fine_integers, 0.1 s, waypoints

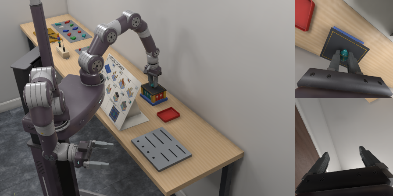R 369 -309 276, 97 24 -7, -24 97 5, 94. L 274 534 87, 0 0 -100, -94 34 0, 26. Base. Camera 864 -1217 1238, -28 78 -56, 95 32 -2
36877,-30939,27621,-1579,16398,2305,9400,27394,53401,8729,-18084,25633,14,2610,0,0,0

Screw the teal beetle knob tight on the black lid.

36948,-30893,27618,-1644,16394,2366,9400,27398,53418,8562,-5566,30896,26,1641,-13,36,1
